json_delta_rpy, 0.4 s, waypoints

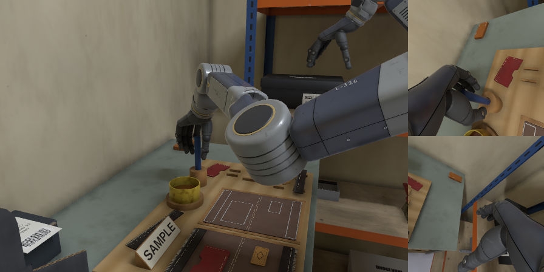R 494 -328 1151, 0 0 -100, 100 0 0, 96, tips 15 -12 123, 21 106 124, 4 106 125, -13 107 122, -28 104 102. L 672 66 935, 0 0 -100, -91 42 0, 35, tips 15 -22 124, 21 -72 125, 4 -72 125, -12 -73 122, -27 -75 109. Base. Camera 130 679 1229, 62 -73 -29, -76 -65 0

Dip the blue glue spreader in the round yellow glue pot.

{"right": {"position": {"x": -0.1, "y": -0.2, "z": 0.1}, "rotation": {"roll": -0.1, "pitch": -0.1, "yaw": 0.0}}, "left": {"position": {"x": 0.7, "y": -0.2, "z": 0.0}, "rotation": {"roll": 0.0, "pitch": -0.1, "yaw": 0.0}, "grip": 0.28, "thumb": {"thumb_x": 0.0, "thumb_y": -5.0, "thumb_z": 0.0}, "index": {"index_x": 0.0, "index_y": 4.0, "index_z": 0.0}, "middle": {"middle_x": 0.0, "middle_y": 4.0, "middle_z": 0.0}, "ring": {"ring_x": 0.0, "ring_y": 5.0, "ring_z": 0.0}, "little": {"little_x": 0.0, "little_y": 4.0, "little_z": 0.0}}}
